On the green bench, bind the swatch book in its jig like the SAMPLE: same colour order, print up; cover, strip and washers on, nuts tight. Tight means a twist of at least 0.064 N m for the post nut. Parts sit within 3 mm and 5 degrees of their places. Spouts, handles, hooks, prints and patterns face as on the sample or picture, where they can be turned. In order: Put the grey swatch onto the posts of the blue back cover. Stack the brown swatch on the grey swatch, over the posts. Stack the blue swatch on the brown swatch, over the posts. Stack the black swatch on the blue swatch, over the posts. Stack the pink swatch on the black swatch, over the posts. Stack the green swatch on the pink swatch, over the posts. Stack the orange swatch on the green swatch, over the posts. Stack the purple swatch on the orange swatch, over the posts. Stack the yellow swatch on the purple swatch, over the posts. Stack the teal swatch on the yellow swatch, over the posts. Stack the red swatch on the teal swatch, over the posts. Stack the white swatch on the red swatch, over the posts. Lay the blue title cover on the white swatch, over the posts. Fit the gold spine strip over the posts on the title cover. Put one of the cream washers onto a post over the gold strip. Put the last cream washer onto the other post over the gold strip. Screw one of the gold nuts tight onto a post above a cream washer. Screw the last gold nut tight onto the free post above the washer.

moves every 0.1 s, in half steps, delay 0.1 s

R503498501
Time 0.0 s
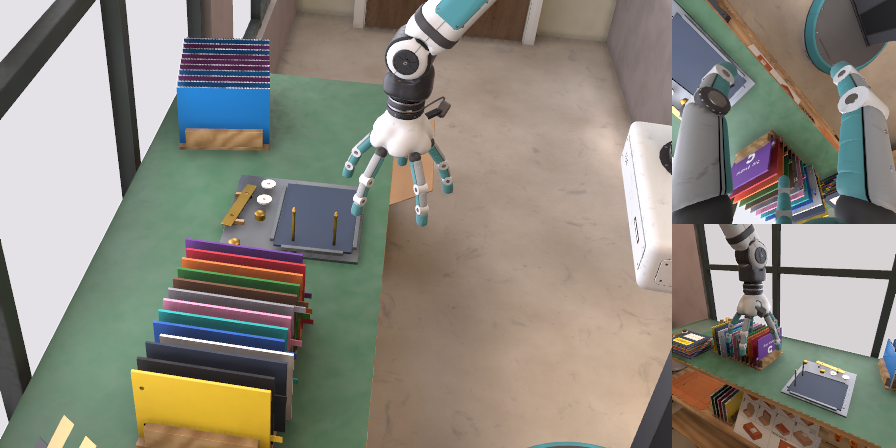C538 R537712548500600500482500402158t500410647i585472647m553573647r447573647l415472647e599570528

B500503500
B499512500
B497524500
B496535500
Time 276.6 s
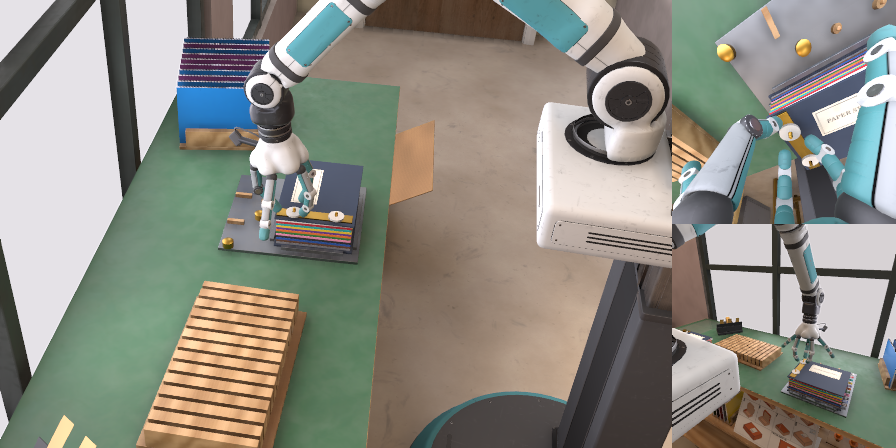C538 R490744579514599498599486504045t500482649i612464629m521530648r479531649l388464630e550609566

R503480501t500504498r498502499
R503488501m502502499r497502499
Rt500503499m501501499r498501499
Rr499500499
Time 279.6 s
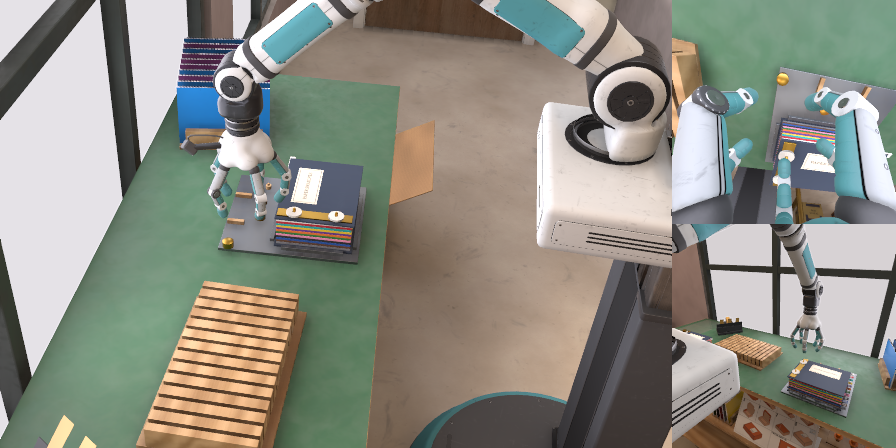C538 R473741576507600500573495569090t500442646i547485647m529541647r471540647l453485646e547613563

R472498497499468507500t500510500i489504500m493490500r507490500l511504500
R477500497499468507500t500511500i489504500m493490500r507491500l511504500
R479504498498472505500t500511500i489504500m493491500r507491500l511504500
R481510497498476505500t500511500i489504500m493491500r507490500l511504500
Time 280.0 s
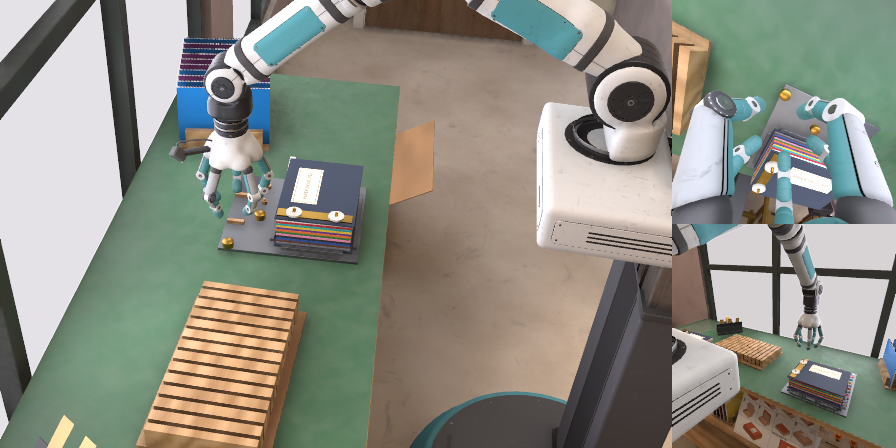C538 R466741575503600501554498584062t500454647i534489647m521529647r479529647l466489647e545616562

R484516498500480504500t500511500i490503500m496495500r504493500l510503500
R488520499499484503500t500511500i495501500m496495499r503495499l505501500
R494522501499490503500t500511500i496501500m497496500r502496500l504501500
R498524501499494503500t500508500i499500500m499498500r501499500l501500500
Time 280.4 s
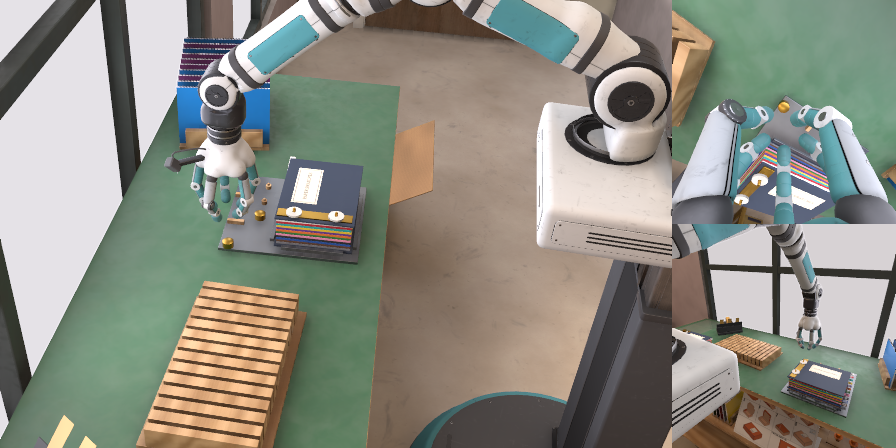C538 R463745575501600500541500591041t500468647i525492647m515522647r485521647l476492647e543620562

R500526500t500505498i489504496m494491496r507491496l511504496
R501526502t500501500i499501500m499499500r501499500l501501500
R503528501t500501500i500501500m500499500r501500500
R503526501t500506498i494502497m496495497r504495497l506502497
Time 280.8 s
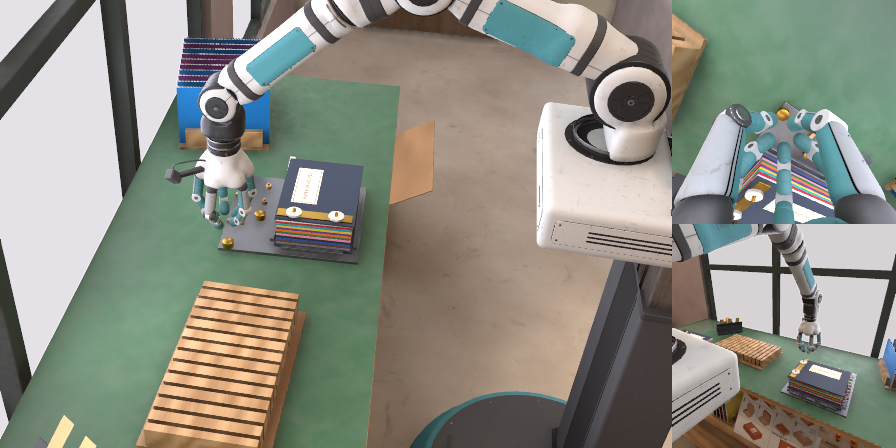C538 R462751575500600500540500592029t500474646i519494646m512517646r488516646l481494645e541624563

R503522501t500500501i502499501m501501501r499502501l498499501
R503520501t500499500i500499500m500501500r499501500l500499500
R503516501t500499501i505498502m503504502r497504502l495498502
R503512501
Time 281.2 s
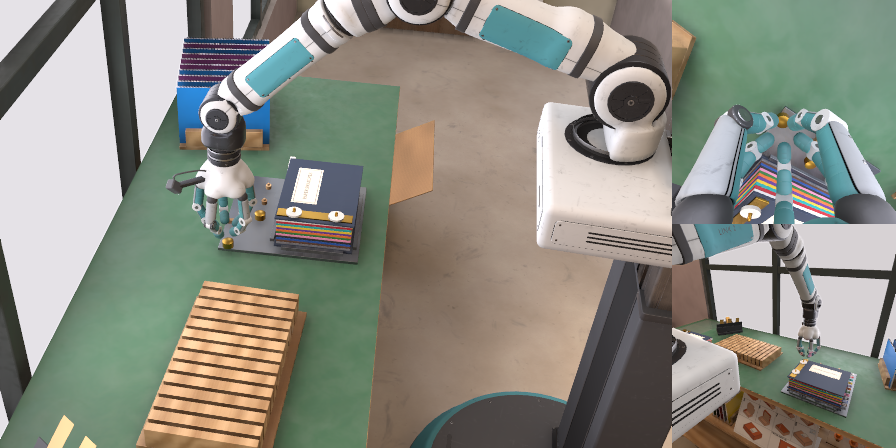C538 R462757575500600500540500592029t500475646i520493646m512517646r488518646l480493646e540628563

hold
hold
hold
hold
R503508501
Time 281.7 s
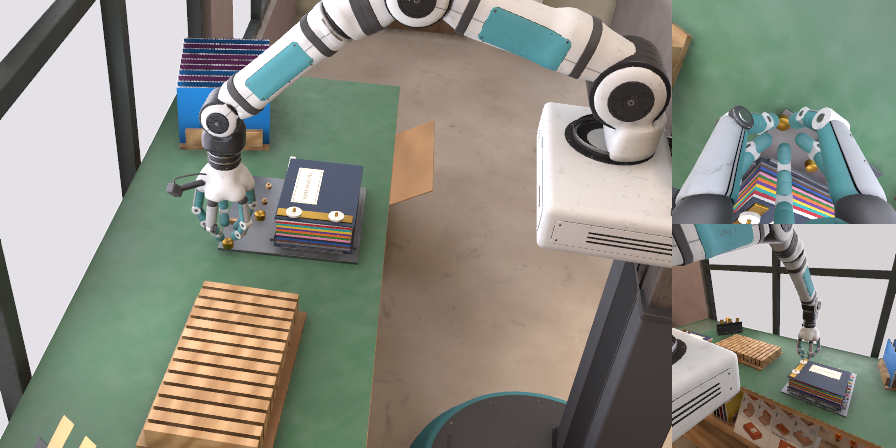C538 R462758575500600500540500592030t500476646i522493646m513519646r487519646l478493646e540629563

R505520502
R507524501
R507520501
R504514500
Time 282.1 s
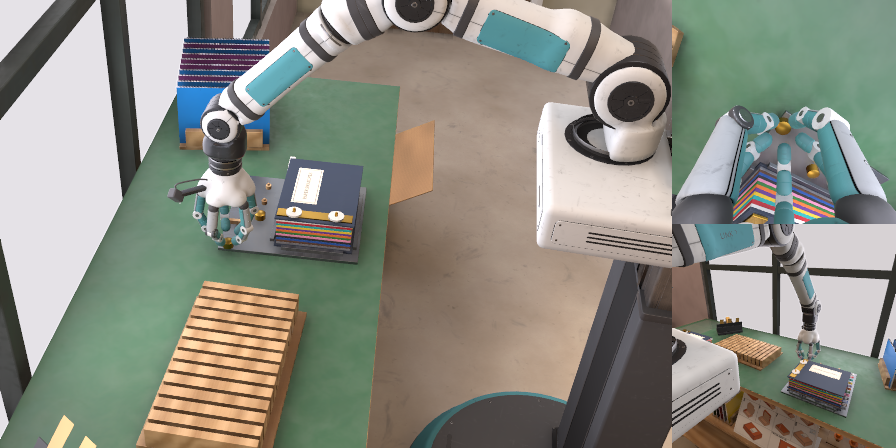C538 R463761575500600500540500592030t500476646i522493646m513519646r487519646l478493646e539631563

R503510501
R503508501
R503506501
R503502501
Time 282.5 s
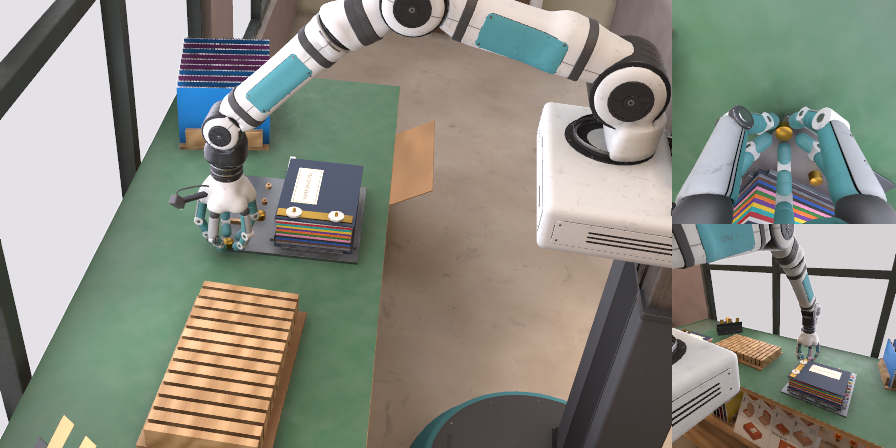C538 R463764575500600500540500592030t500476646i522493646m513519646r487519646l478493646e538633563

hold
hold
hold
Rt500503500i497501500m498497500r502497500l503501500
Rt500504500i496501500m497496500r502496500l504502500
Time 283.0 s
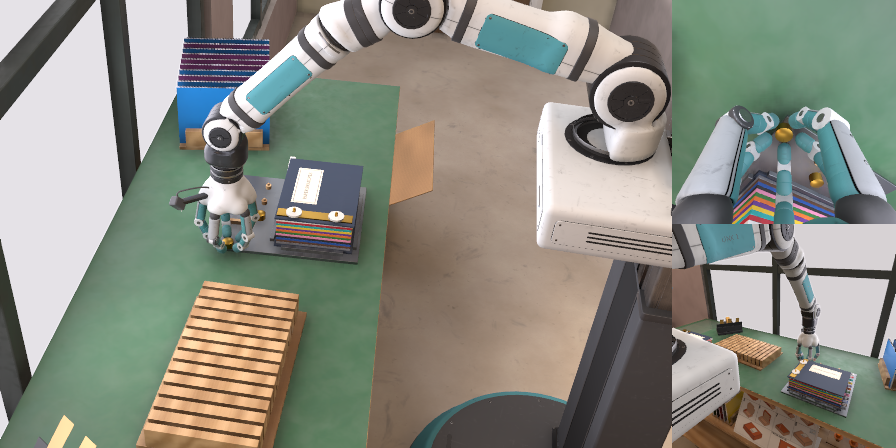C538 R463765574500600500540500592030t500477646i522493646m513519647r487519646l478493647e538633563

Rt500504500i496502500m497496500r503496500l505502500
Rt500504500i495502500m497496500r503496500l505502500
Rt500504500i496502500m498497500l504501500
Rt500501500i497501499m498498499r502498499l503501499
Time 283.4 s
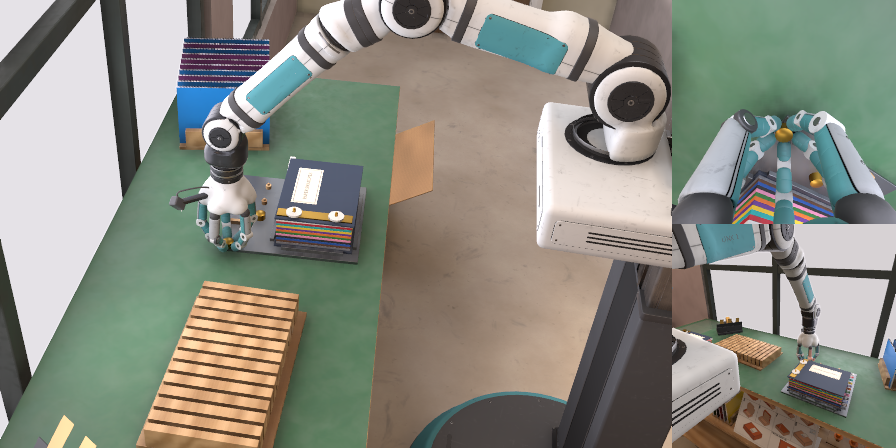C538 R463765574500600500540500592020t500482647i517495647m510514647r490514647l483495647e538633563

Rt500504498i493502496m496494496r504494496l507502496
Rt500507496i488503493m493490493r507490493l512504493
R503496501t500508495i488504492m492489492r507490492l512504492
R503492501i488504493r507490493
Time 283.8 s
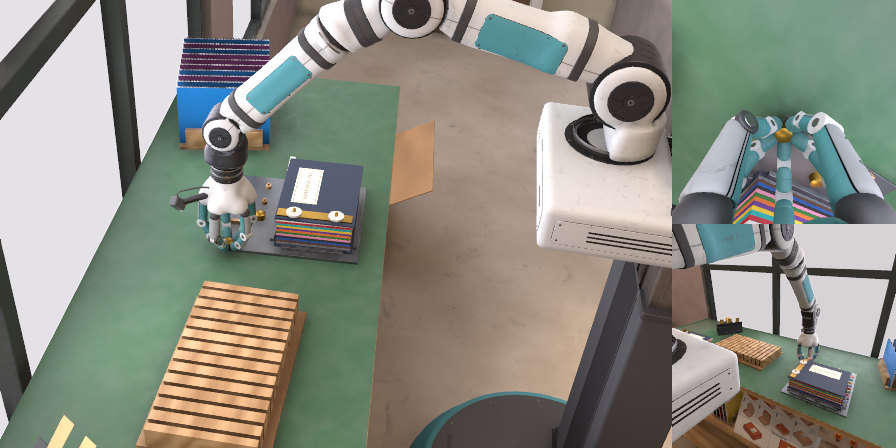C538 R463765574500600500540500592017t500482646i516495646m510513646r491513646l484495646e538633563

R501486502l512504493
R501480502i488504493
R503474501500492500500t500508495l513504493
R504470500500478500500r508490493
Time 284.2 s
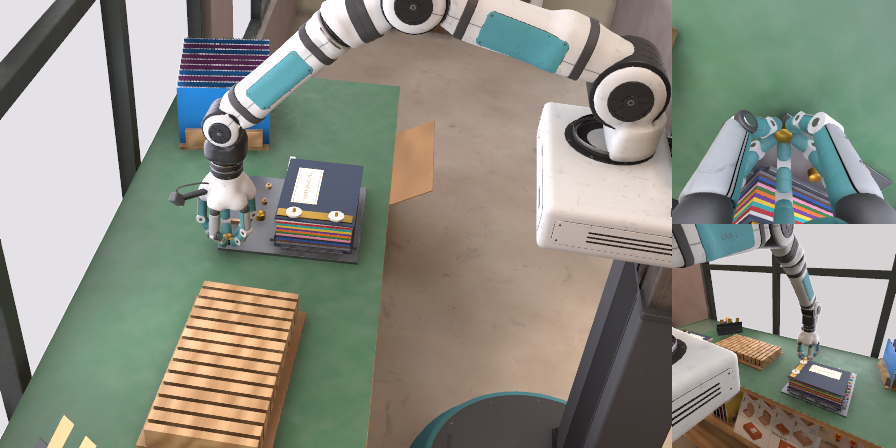C538 R463762575500600500539500592017t500483645i516495646m509513645r491512645l484495646e539632563

R512466501500460500500
R523462503500444500500
R537458504500430500500
R547456503500416500500
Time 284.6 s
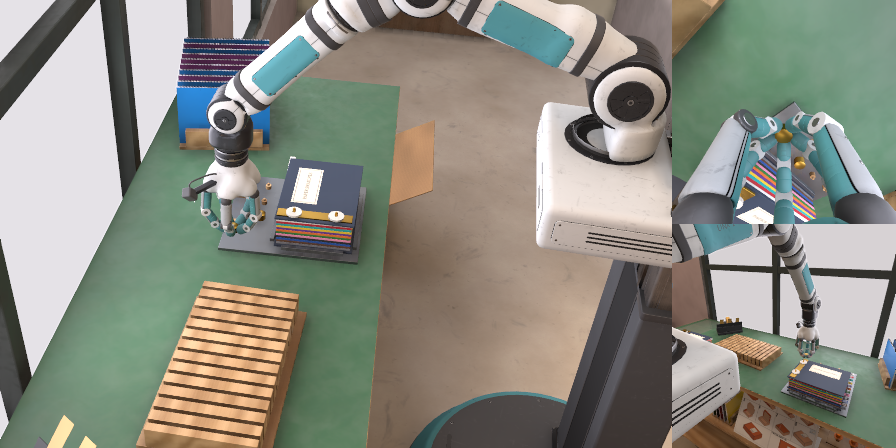C538 R466755575500600500506500600016t500483645i516495645m509513646r491513645l484495646e541625563

R554458504500408500500
R562462506499406498500
R564468507499406498500
R563470505500406500500
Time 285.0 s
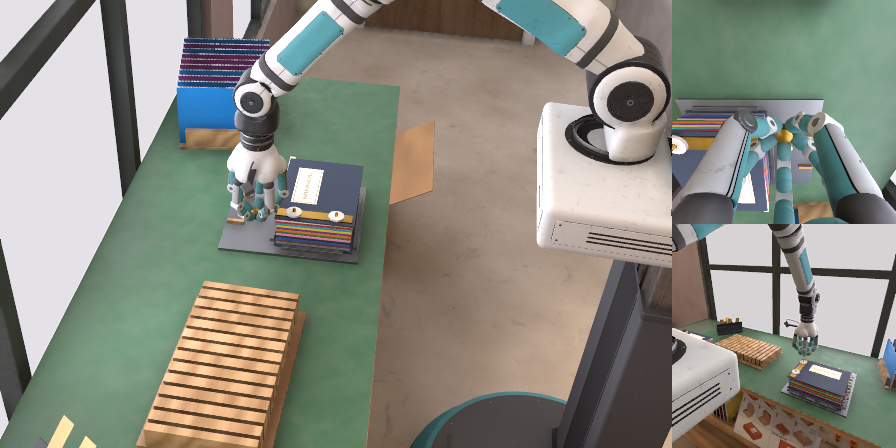C538 R479746575500600500441500581016t500483645i516495645m509513645r491513645l484495646e548612563

R565472504500404500500
R565476504499404498500
R565480504499404498500
R563480505500404500500
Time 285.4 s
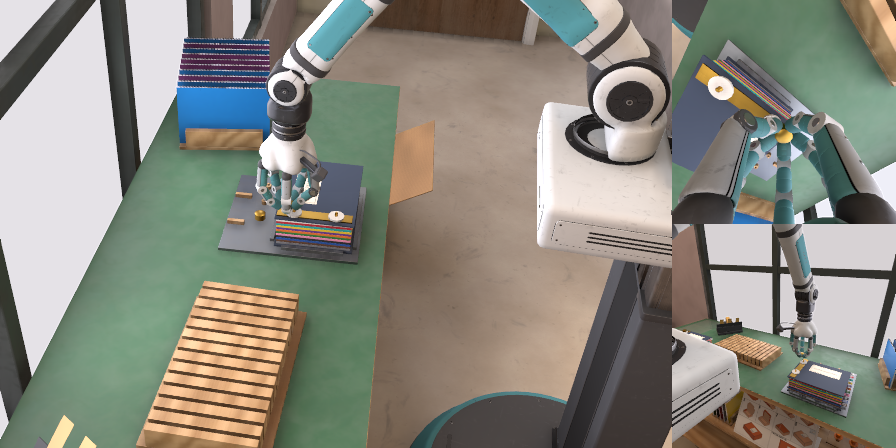C538 R492741576500600500403500522016t500483645i516495645m509513645r491513645l484495646e556601563

R564482507500404500500
R563486505500404500500
R558490503500408500500
R552494503499412498500
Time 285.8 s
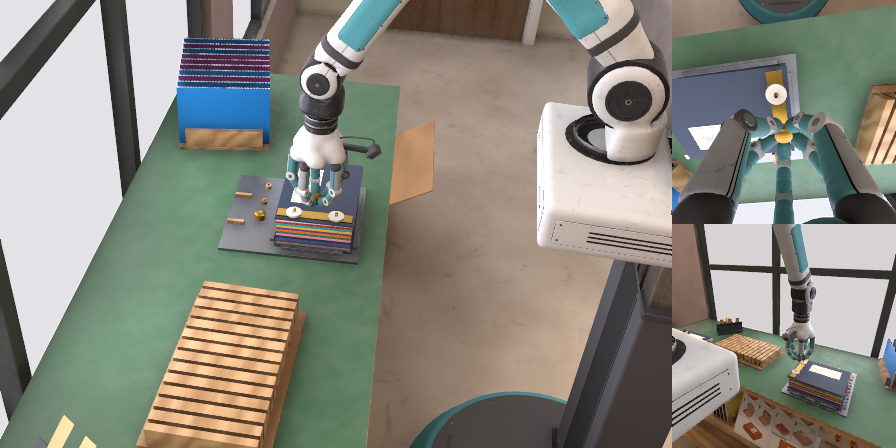C538 R506738577499600500412499452016t500483645i516495645m509513645r491513645l484495646e563593564

R541498504499422498500
R529502502500436500500
R519502503502452499500
R510502502502468499500
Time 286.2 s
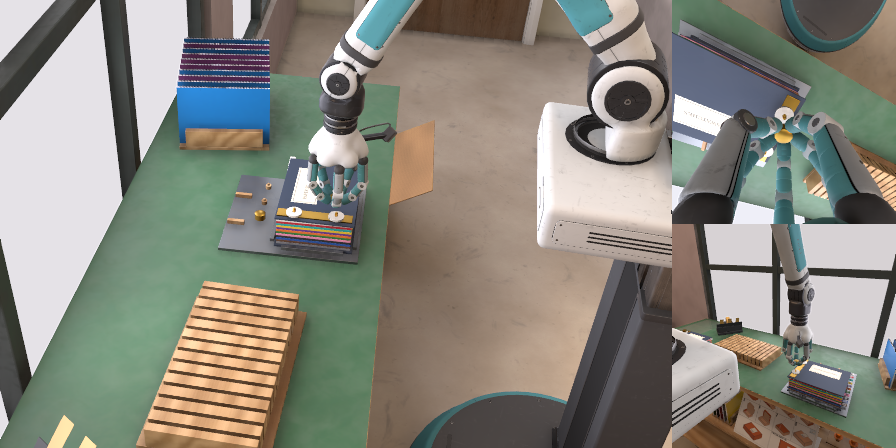C538 R513738577500600500449500414016t500483645i516495645m509513645r491513645l484495646e567590564

R504502500500482500500
hold
hold
R503498501500500500500
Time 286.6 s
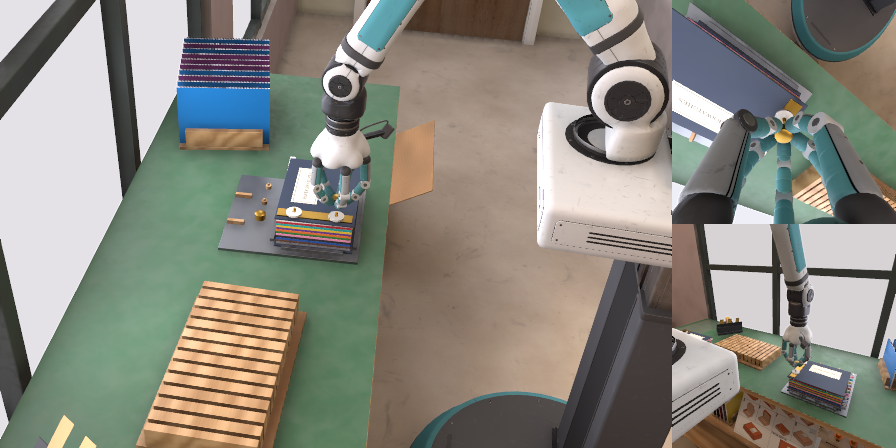C538 R514739577500600500459500409016t500483645i516495645m509513645r491513645l484495646e567590564

hold
R502504499499500503500
R502512499497500508500
R503518501497500508500i488505493m491491493r507490494l513503493
R503520501
R503518501
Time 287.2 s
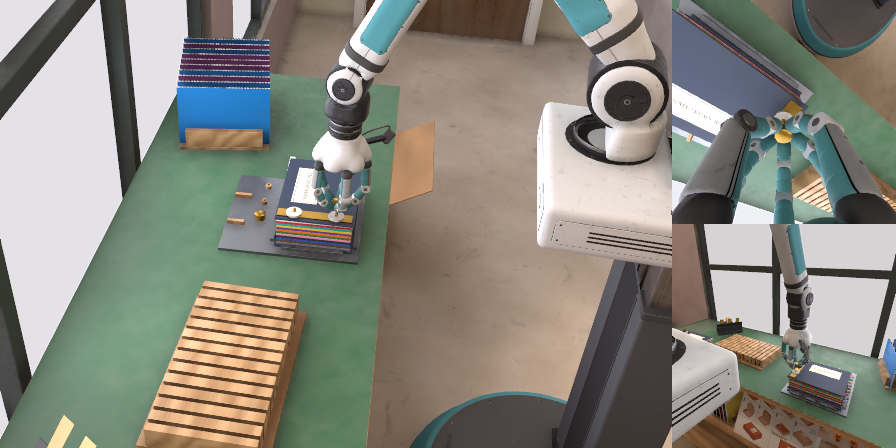C538 R514741577496600499460497409016t500483645i516495645m509513646r491513645l484495646e566591565

R503512501
R501504502
R503502501
R503504501
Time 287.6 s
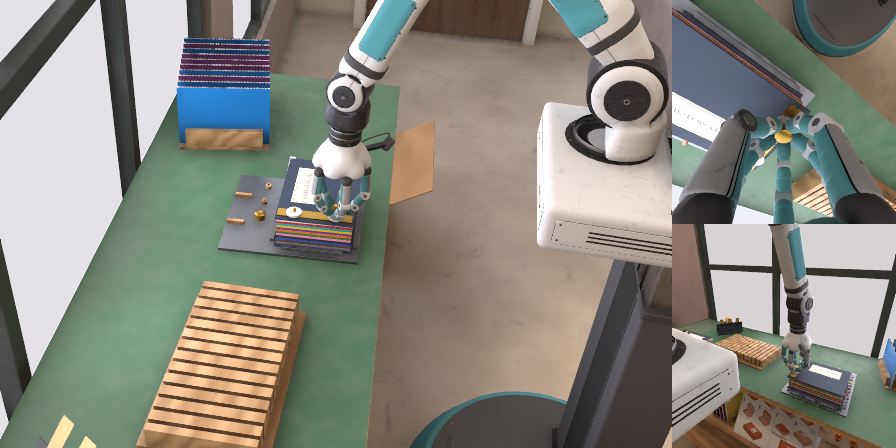C538 R514744577496600499460497409017t500483645i516495645m509513646r490512646l484494646e564593566

R503506501t500508497i488503493m493489493r508490493l513505493
hold
R502500499
hold
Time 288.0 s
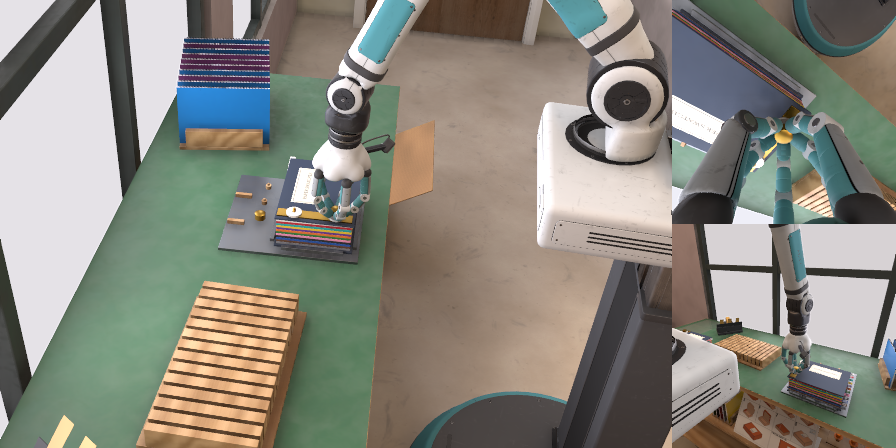C538 R514745577496600499460497409016t500483645i516495645m509513645r490512646l484495646e564593566

hold
R503500501500530500500
R503500501500562500500m492491494
R503500501500580500500
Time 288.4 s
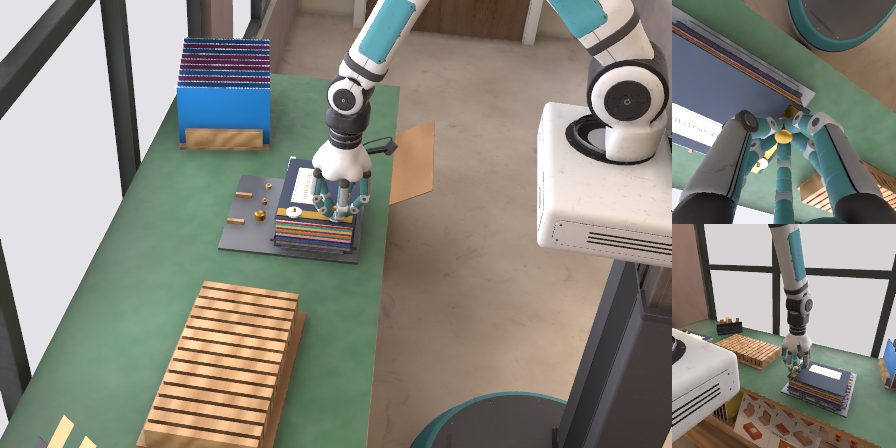C538 R514745577496600499446497416016t500483646i515495645m509513645r491513646l484495646e564593566

R503500501500588500500
R502500499501592502500t500507496i489504494r506490494l512503493
R502500499500592500500
R503500501500590500500
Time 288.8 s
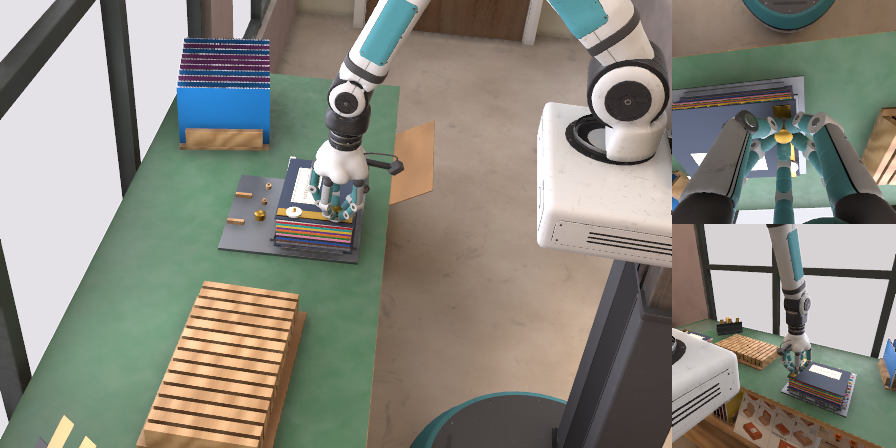C538 R514745577496600502406497467016t500483645i515495645m509513646r491512646l484495646e564593565

R503500501500592500500
R503500501500594500500
R503500501500596500500
R503500501500598500500
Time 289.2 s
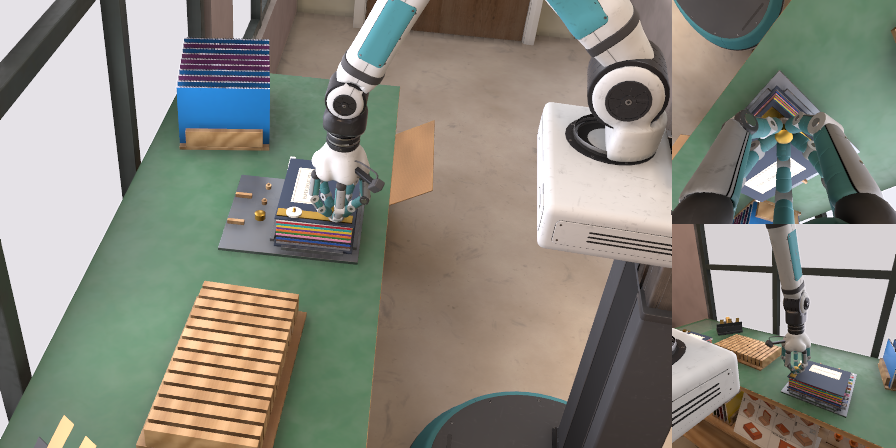C538 R514746577498600504406497535016t500483645i515495645m509513646r490512646l484495645e563594564

R503500501500600500500
R503500501500602500500
R503500501500604500500
R503500501500606500500
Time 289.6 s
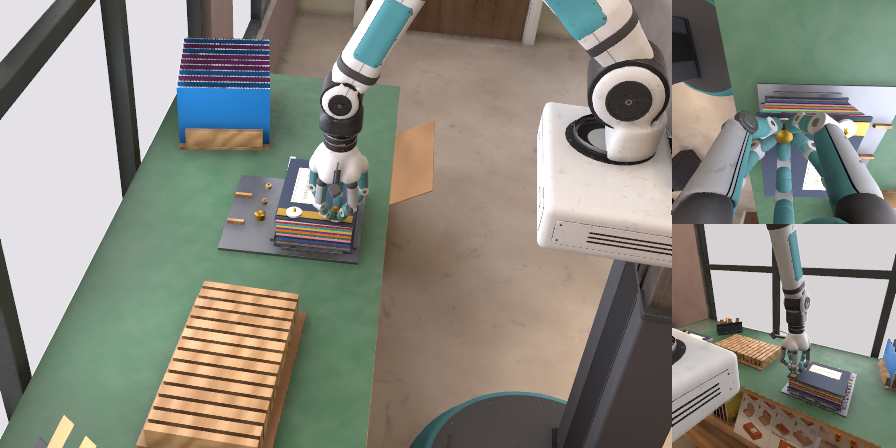C538 R514746577502600504456497590016t500483645i516495645m509513646r490512646l484495645e562594564

R503500501500608500500
R502500499501610502500i490504495m493491494r507491494
R502500499501612502500
R503500501500614500500
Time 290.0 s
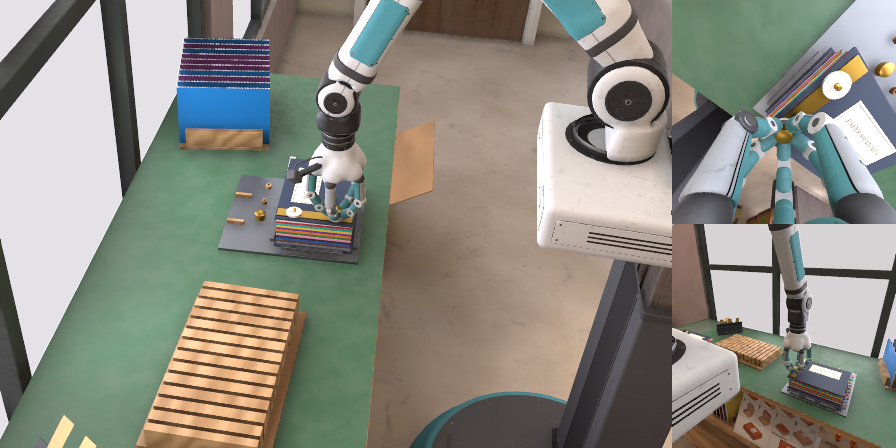C538 R514746577504600502535497594017t500483645i516495646m509513646r491513646l484495645e562595564

R503500501500614500500
R502502499500614500500
R502500499500612500500i489504494l511504495
R502500499500598500500
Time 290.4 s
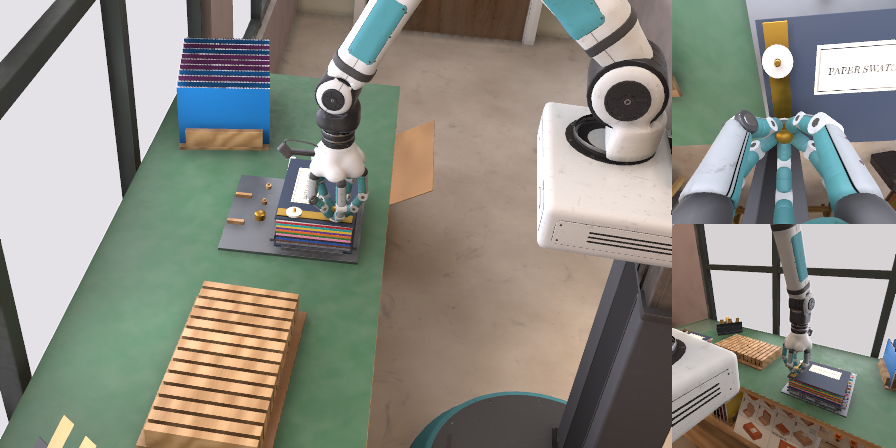C538 R514746577504600498594497534016t500483645i516495646m509513646r491513646l485495645e562595566

R502500499500576500500
R503500501500544500500
hold
hold
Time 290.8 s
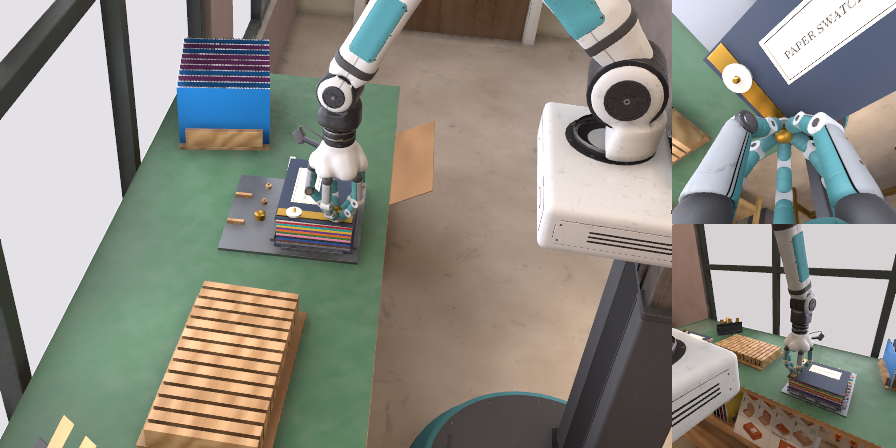C538 R514746577503600496599496488017t500483645i516495646m510513646r491513646l485495646e562595566

hold
R502502499501500502500t500503498i495502497m496495497r503495497l506502497
R502500499501496502500t500501500i499500500m500499500r500499500l501500500
R502500499501468502500t500499500i501500500m500501500r500501500l499500500
R502500499502434504500m500501500r499501500l499500500
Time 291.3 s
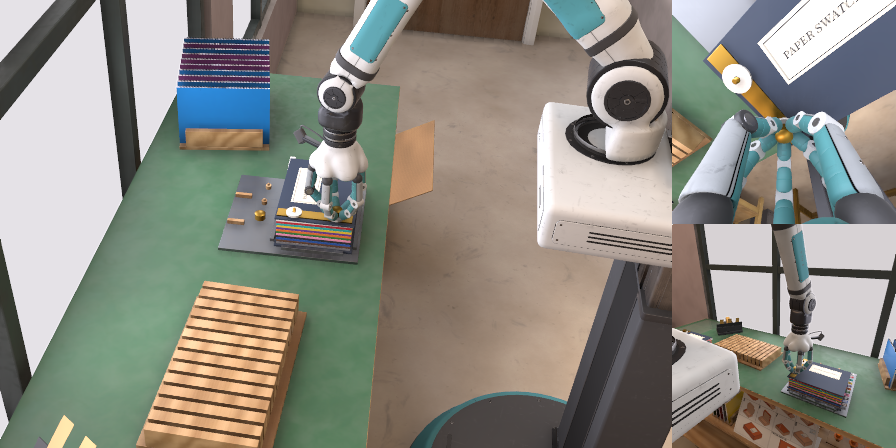C538 R514746577503600497599497488018t500482645i517495646m510514646r491513646l484495646e562595566

R503500501502410505500t500499499i500500499
R501496502503398507500t500499500i500499500m501500500r499501500l499500500
R500496500502394505500t500496500i503498500m502502500r498503500l496499500
R500496500501396502500i503498500l497499500
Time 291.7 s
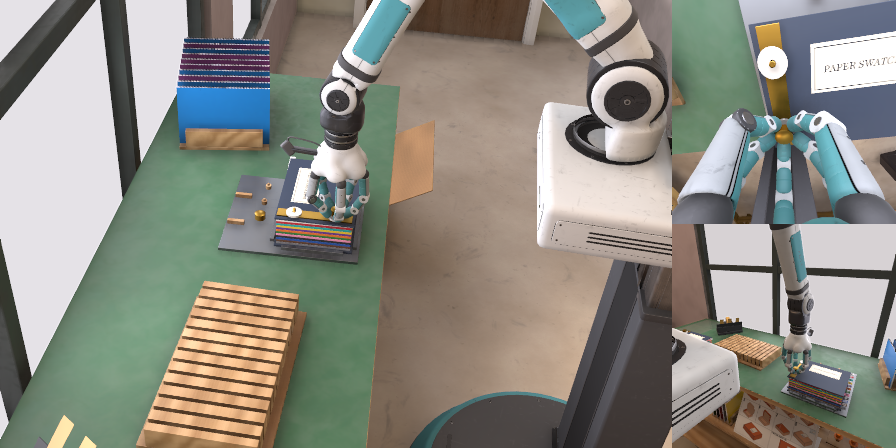C538 R514746577500600499588500547021t500481645i518495646m510515646r489515646l483495646e563594565

R503498501498398501500t500499500i502499500m502502499
R503498501498398501500t500499501i502499500m502502500r498502500l497499500
R503498501500398500500t500499501m502502500r498502500l497499500
R501498502500396500500t500498501m501502501
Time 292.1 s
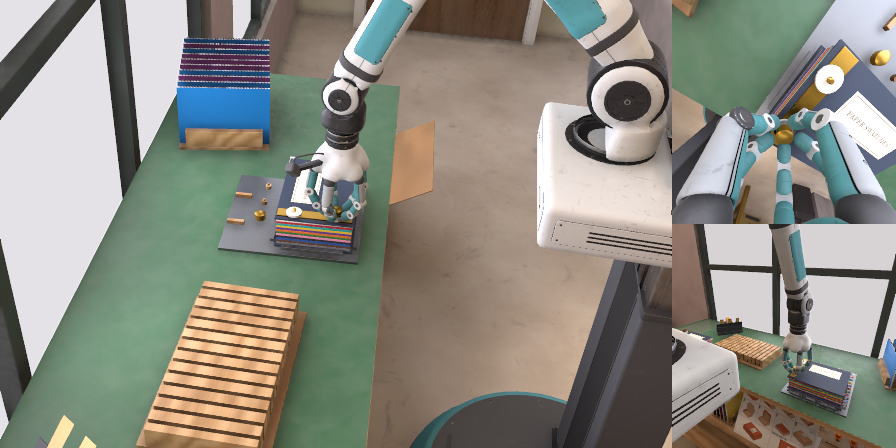C538 R514746577500600499530501596027t500478646i521493646m513517646r488517646l480494646e563594565

R501500502500394500500i501500500
R503500501500392500500
R503498501500392500500r500501500
R503498501500394500500l500499500
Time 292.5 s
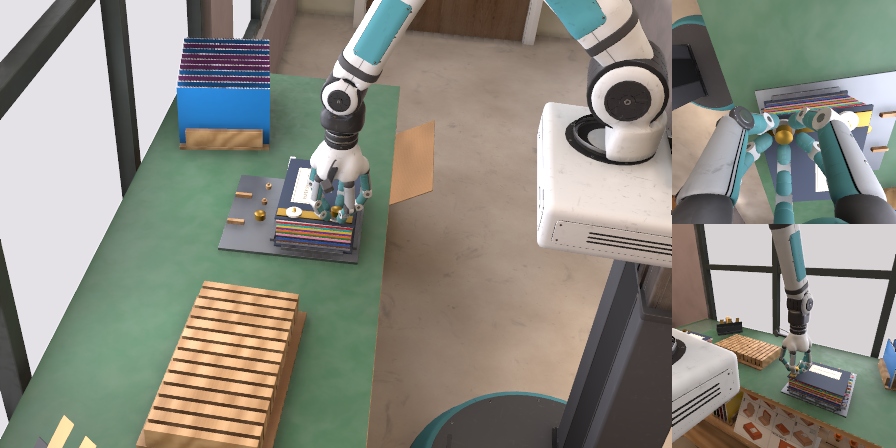C538 R514746577500600500452500588031t500477646i522493646m514519647r486519646l478493646e563594565

R501498502500394500500
R500498500500394500500
R502498499500394500500
R503498501500394500500
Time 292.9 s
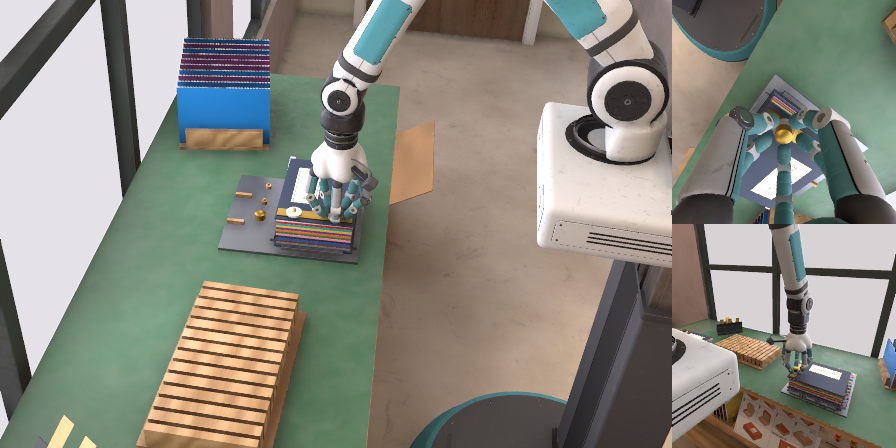C538 R514746577500600500404500527031t500477646i522493646m514519647r486519646l478492646e563594565

R503498501500392500500
R503498501500392500500
R503498501499394498500
R501500502499394498500
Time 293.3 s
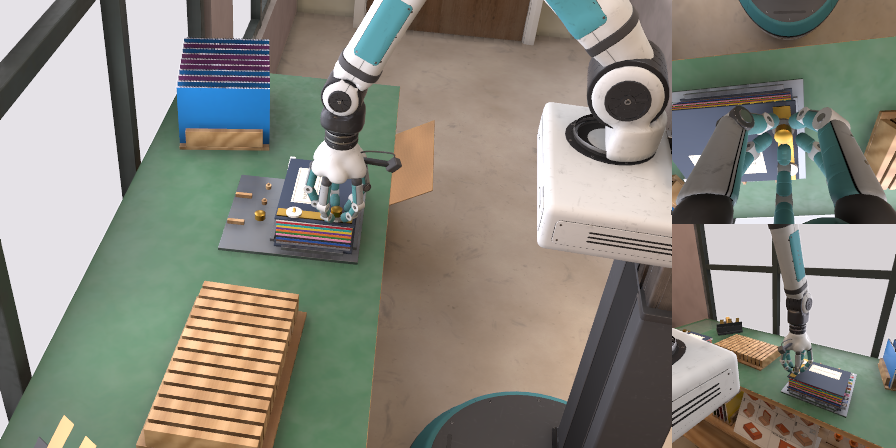C538 R514745577500600501414501449031t500477646i522493646m514519647r486519646l478492646e563594565

R501500502500396500500
R503498501498396501500
R503498501498398501500
R503498501500398500500
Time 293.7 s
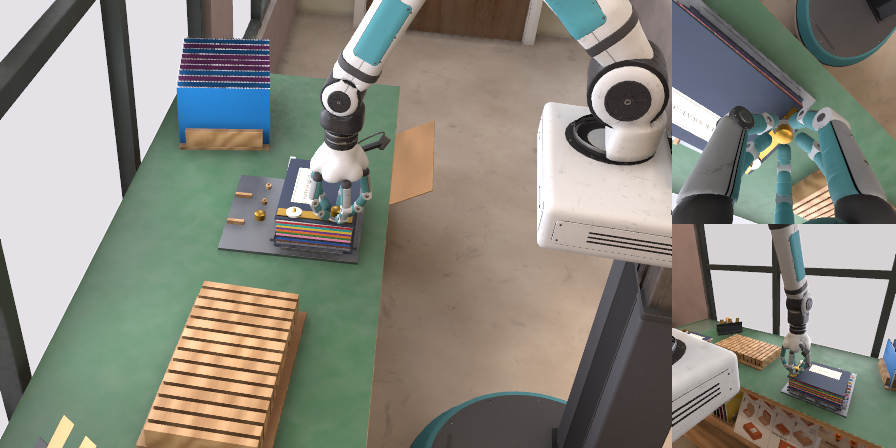C538 R514746577500600500475501403031t500477646i522493646m514519647r486519646l478492646e563594565

R503498501500398500500
R502498499500398500500
R503498501501400502500
R503498501498410501500
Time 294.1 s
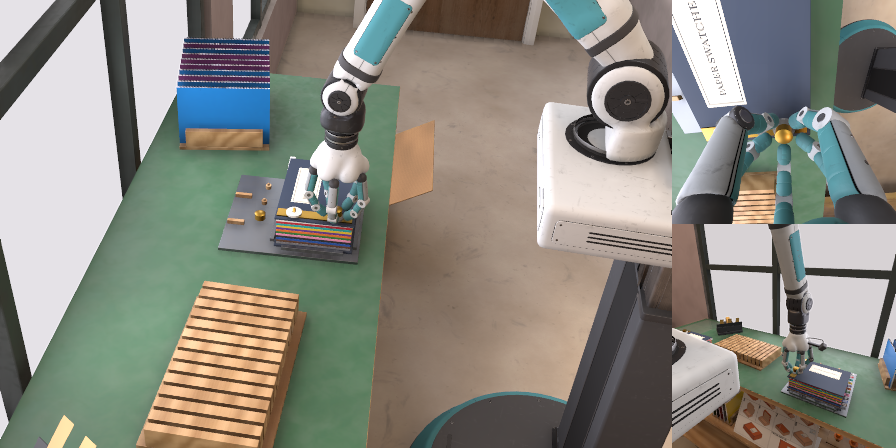C538 R514746577500600501550500413031t500477646i522493646m514519647r486519646l478492646e563594565

R503498501498426501500
R503500501500458500500
hold
hold
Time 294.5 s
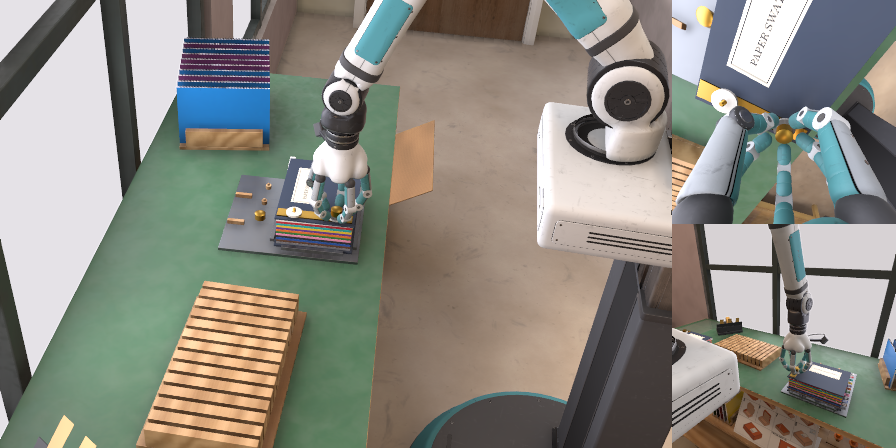C538 R514746577500600500587500450031t500477646i522493646m514519647r486519646l478492646e563594565

Rm500499500r499500500
Rt500504500i497501500m498497500r501498500l503501500
R501498502500502500500t500505500m497496500r502497500l504502500
R501498502500508500500t500505500i496501500m497496500
R503498501500516500500t500505500i496501500m497495499r503497500l504502500
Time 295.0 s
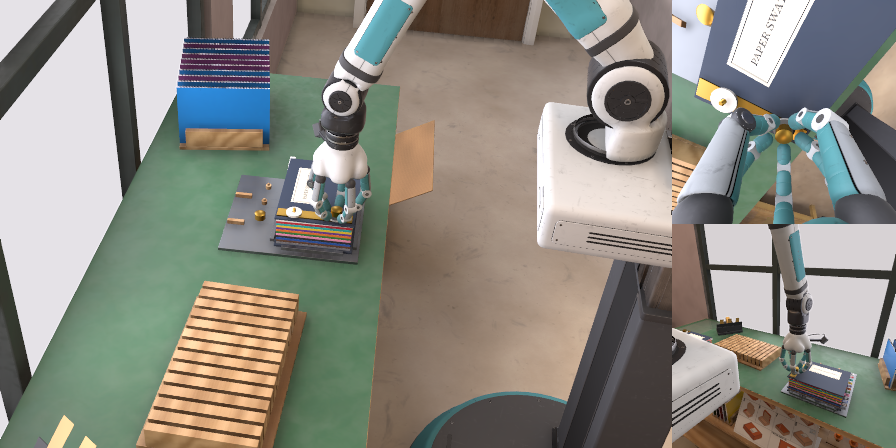C538 R514746577500600500587500450027t500480647i520493646m512517647r487518646l479493646e563594565

R503498501500538500500i496501500r503497500l504501500
R503498501501564502500t500501500i496501500m498498500r502497500l504501500
R502498499501586502500t500502499i498501499m498498499r501499499l502500499
R502498499500598500500t500506497i494502497m494494496r503495497l507502496
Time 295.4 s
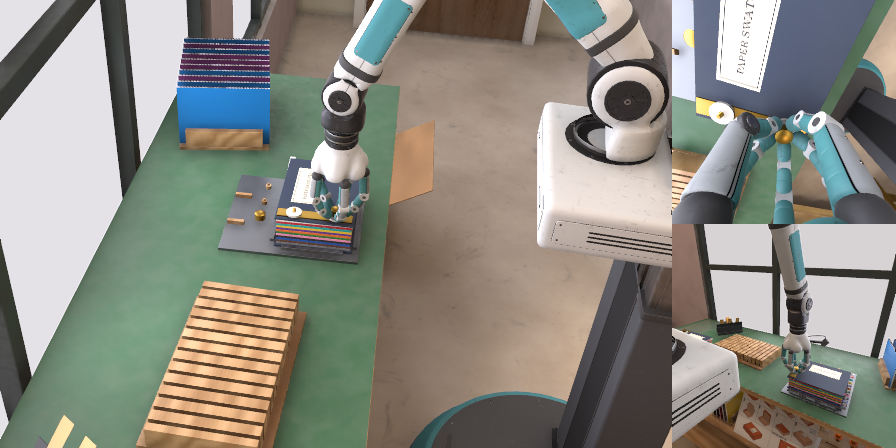C538 R514746577500600501569501427019t500483647i517494647m511514647r490515646l483495647e563594565

R503500501500602500500t500510495i490504493m491490492r506491494l511503493
R503498501500604500500i489504493l511504493
R502496499500604500500t500509495m491490493l511503494
R500496500500604500500r506492495
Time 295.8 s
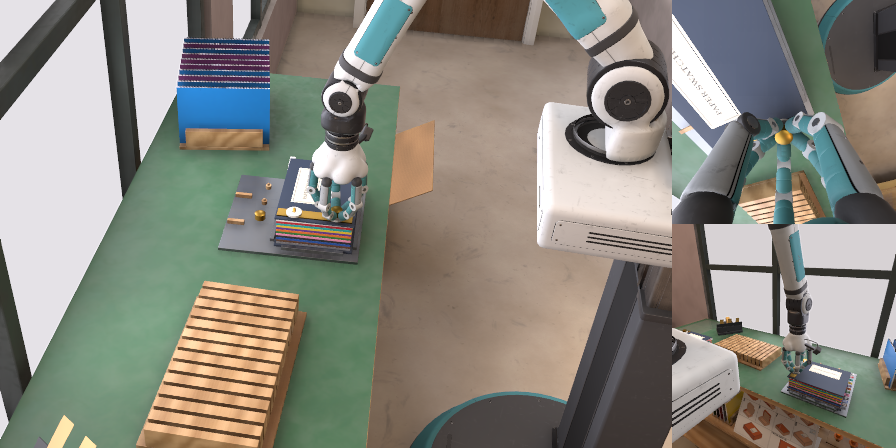C538 R514746577500600501500501400016t500484646i515495645m510513646r490513645l484495646e563594565

R500496500500604500500l512503494
R503496501500604500500t500509495
R503496501500604500500
R502496499500606500500
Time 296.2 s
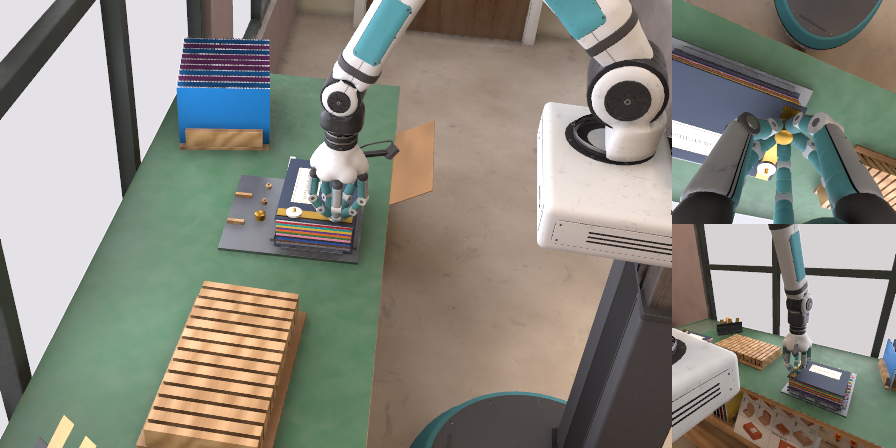C538 R514746577501600501430501429016t500484646i515495645m510513646r490513645l484495646e562594565

R500496500501606502500
R501496502501604502500
R503496501500604500500
R503496501500604500500
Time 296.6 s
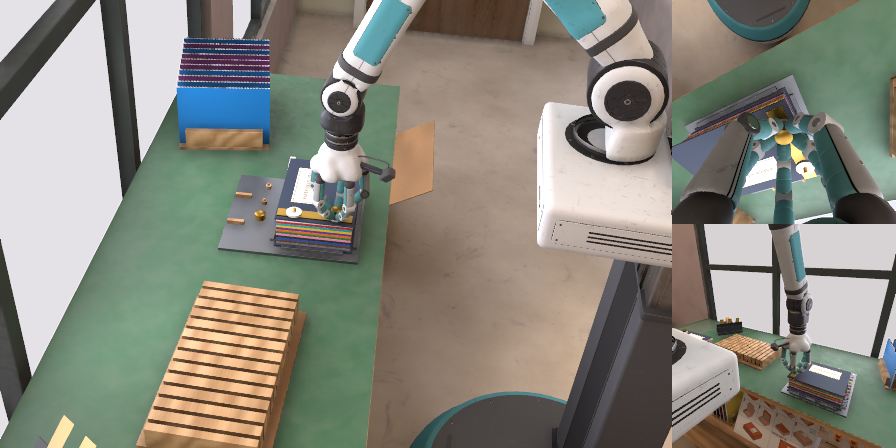C538 R514746577500600500400500500016t500484646i515495645m509513646r490513645l484495646e562594565

R503496501500604500500
R502496499500604500500
R503498501500604500500
R503496501500604500500i490502495m491490492r507492494l512504493
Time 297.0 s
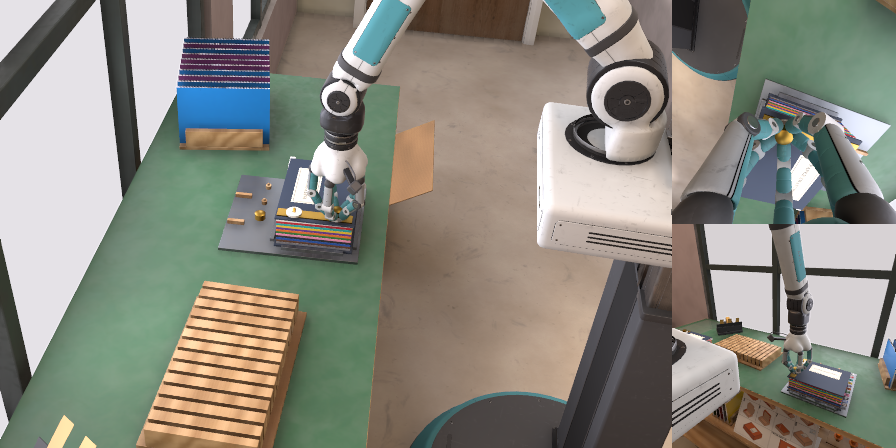C538 R514746577501600500429501570016t500484646i515495645m510513646r490513645l484495646e562594565

R503496501501604502500
R503498501501604502500
R502496499500604500500
R503496501500604500500
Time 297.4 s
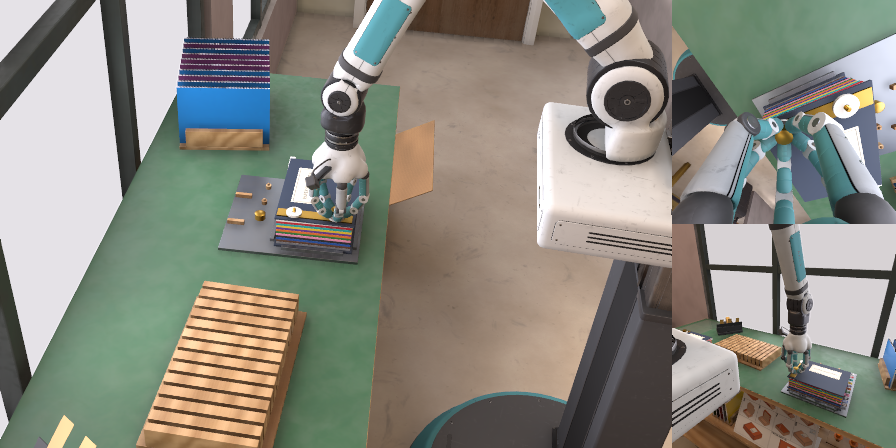C538 R514746577500600500499500600016t500484646i515495645m510513646r491513645l484496646e562594565

R503498501500604500500
R503496501500604500500
R503496501500606500500
R502496499501604502500
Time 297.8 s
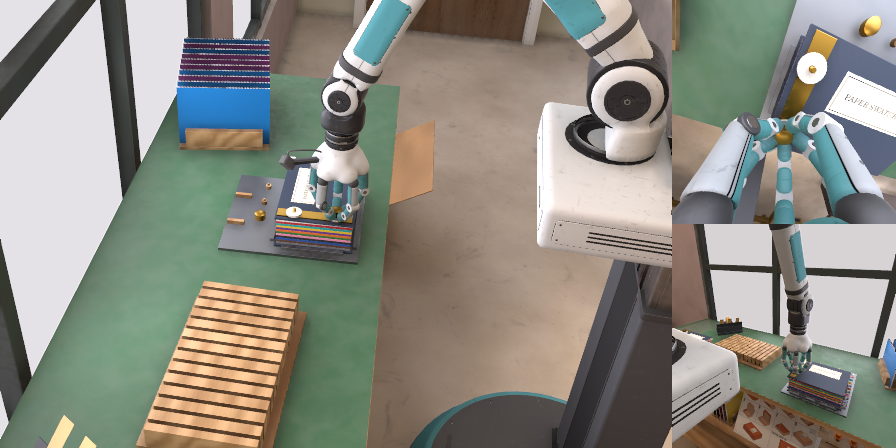C538 R514746577500600500570500571016t500484646i516495645m510513646r491513645l484496646e562594565

R502496499501596502500
R503496501500584500500
R503496501500558500500
R502496499500526500500
